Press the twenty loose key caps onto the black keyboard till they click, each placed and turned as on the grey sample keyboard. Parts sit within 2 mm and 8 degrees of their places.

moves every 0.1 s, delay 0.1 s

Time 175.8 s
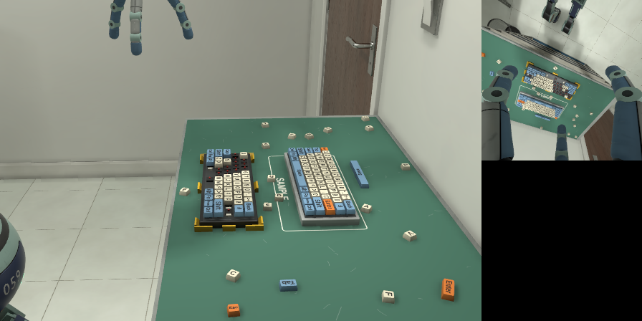C526 R455554486501600499505501600142t500418647i571541647m429541647e378492447

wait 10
R500498500
R500492500e500492500
R500484500e500483500
R501477500e499478500
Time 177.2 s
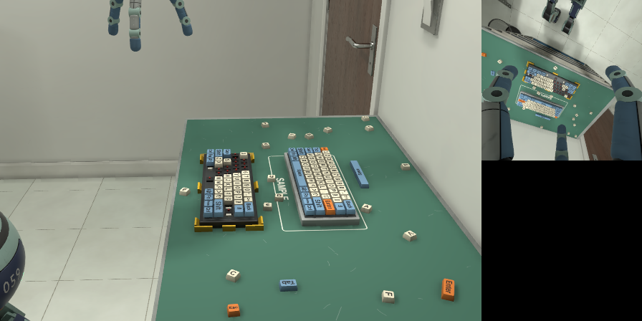C526 R455551487501600499505501600142t500418647i571541647m429541647e378491447

R501473500e500478501
R501473500e500478501
R501478500500500499500e499478501
R501480500e499477500
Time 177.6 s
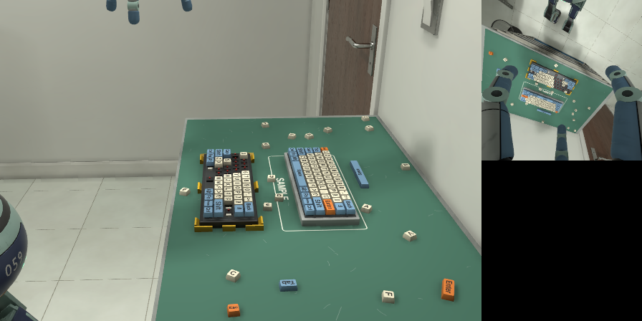C526 R455540486501600499505501600142t500418647i571541647m429541647e378481447

R500480500e499476501
R500480500e500476501
R501482500e500477501
R500485500e500478502
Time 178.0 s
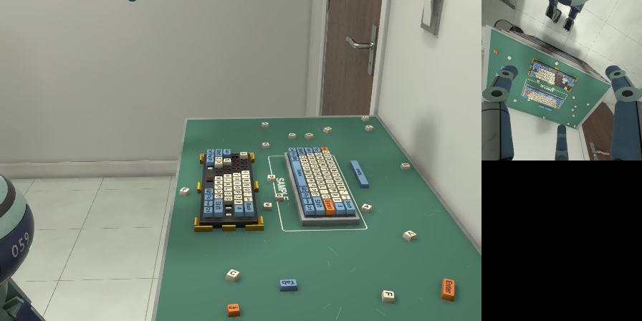C526 R455531486502600499505501600142t500418647i571541647m429541647e377471447

R499492500500500501500e500482502
R499499500
hold
hold
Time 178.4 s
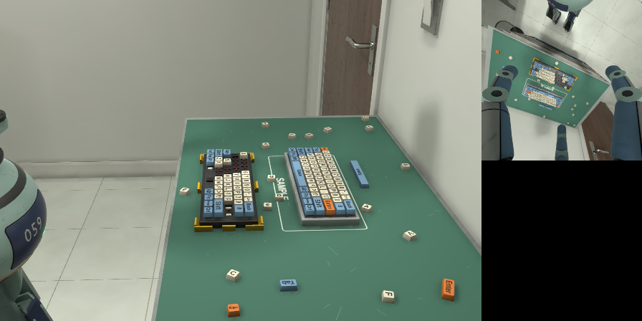C526 R456529486500600499505501600142t500418647i571541647m429541647e377464448

hold
hold
R512508501500502500500t500511500i491495500m509495500
R521517502500504500500t500512500i490494500m510494500
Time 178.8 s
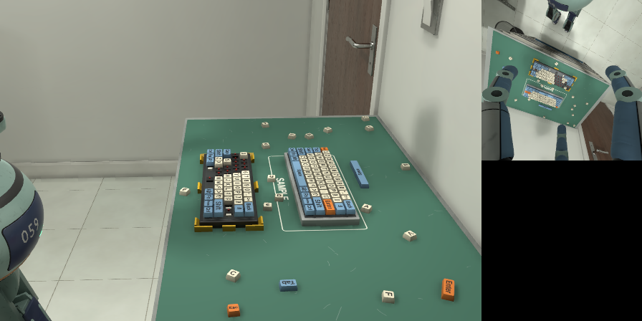C526 R455529487501600499505501600142t500419647i570541647m430541647e377464448

R530525504500506500500t500511500i491495500m509495500
R536530505500507500500t500507499i491495499m509495499
R540534504500508500500t500506500i491495500m509495500
R543536504500509500500t500505500i491495500m509495500
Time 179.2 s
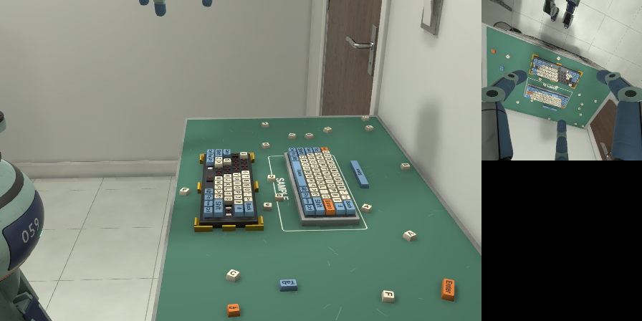C526 R469541488500600499515501599116t500433647i557533647m443533647e388465453

R543537505500509499500t500506500i490494500m510494500
R543538506500509499500t500507500i490494500m510494500
R543537505500509499500t500508500i490494500m510494500
R543537504501509499500t500508500i490494498m510494498
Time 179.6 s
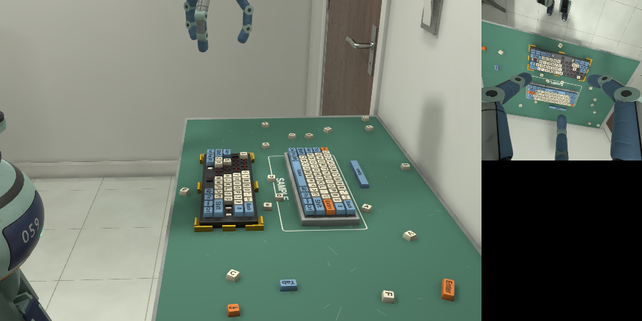C526 R490559490499600499530501596090t500442647i544525647m456525647e412473462

R543538505501509499500t500508500i490494494m510494494
R543538505500509499500t500508500i490494490m510494490
R542538505500508499500t500508500i489494488m511494488
R542539505500508499500t500512494i490494492m510494492
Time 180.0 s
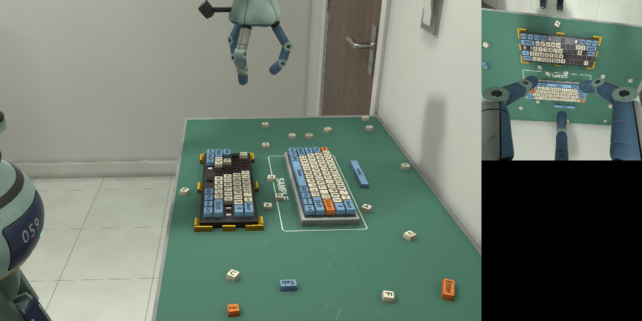C526 R507574492499600499541501591066t500451647i532518639m468518639e427481466

R542540505500508499500t500512490i495497495m505497495
R540540505500508499500t500512488
R532535504500507499500t500511491i497499499m503499499
R522527503500505499500t500509495
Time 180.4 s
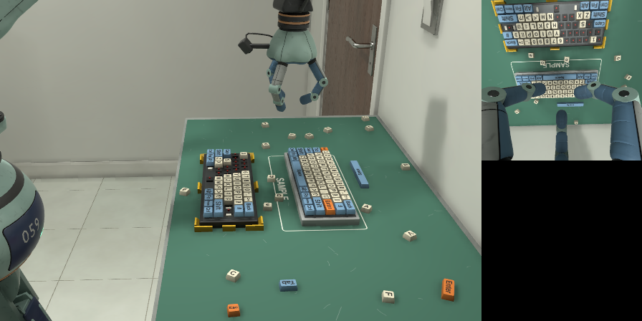C526 R524591494499600499551501586044t500467636i525514632m475514632e444498470

R511515501t500503501i496498499m504498499
Rt500504500i488493493m512493493
Rt500497500i500500501m500500501
Rt500501498
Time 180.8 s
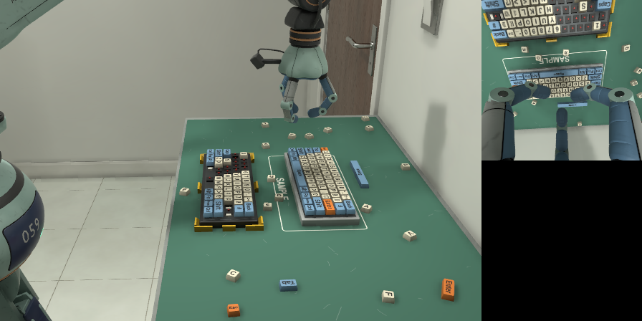C526 R528597494499600499554501584028t500473634i517510629m483510629e450506471

Rt500501499
Ri503501501m497501501 B506495503
B516487509
B526479514
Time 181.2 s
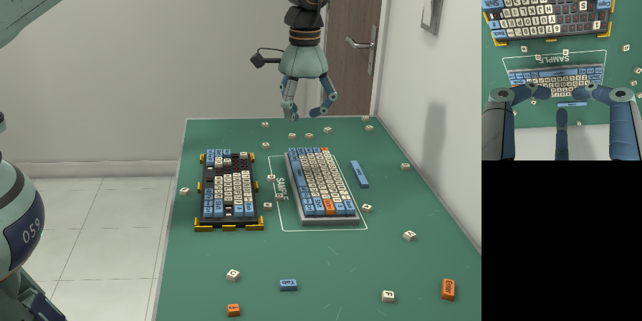C526 R529597495500600499553501585036t500474633i522513633m478513633e450506471

R504502497501500500500 B532474517
B535473519
B531476517
B524481514
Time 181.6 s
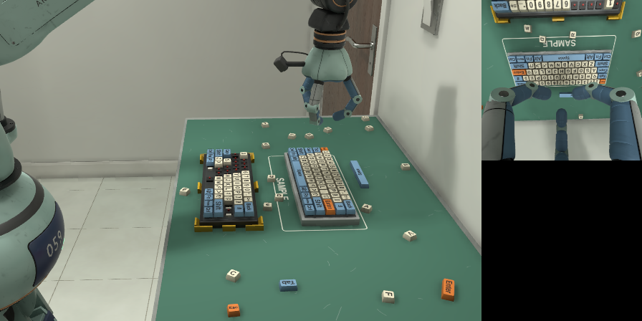C526 R541597490500600500549500587036t500474633i523513633m477513633e462506464

B513489508
hold
hold
hold
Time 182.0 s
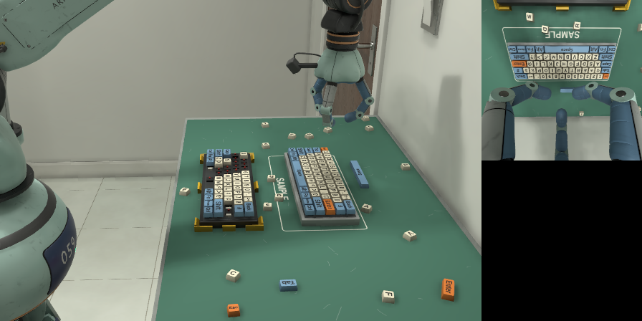C526 R545597489500600500547500588036t500474633i523513633m477513633e468506460

hold
hold
hold
hold
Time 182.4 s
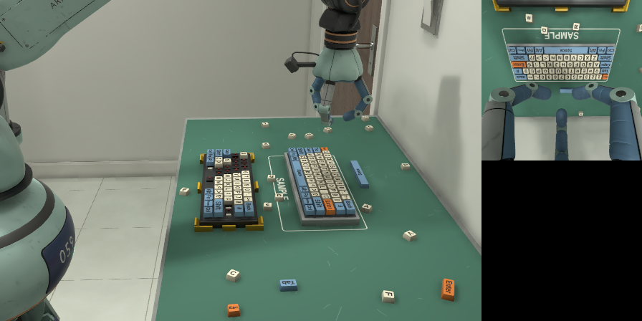C526 R545597489500600500547500588036t500474633i523513633m477513633e468506460

R493499490500496500500
R486499478500492500500
R479503467500488500500
R473510459500484500500
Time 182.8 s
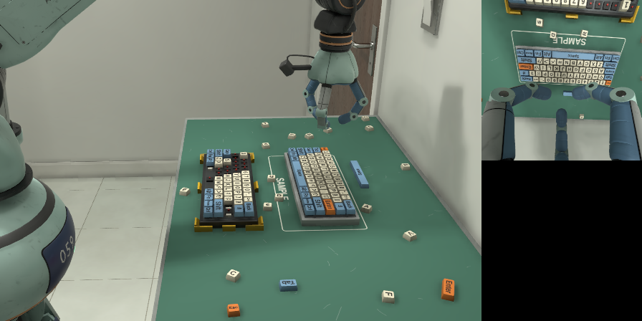C526 R540597483500600500540500592036t500474633i523513633m477513633e466501458

R469515453500482500500
R469516452500482500500
R468518451500481500500
R468519452499481500500
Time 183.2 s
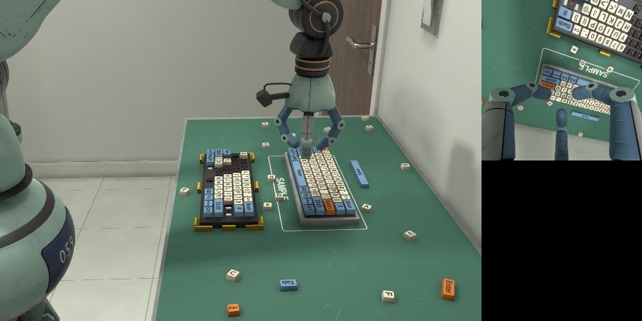C526 R527604463500600501513499599036t500474633i523513633m477513633e459491448

R469519453499482500500
R469520453499482500500
R469521453499481500500
R469521453499481501500
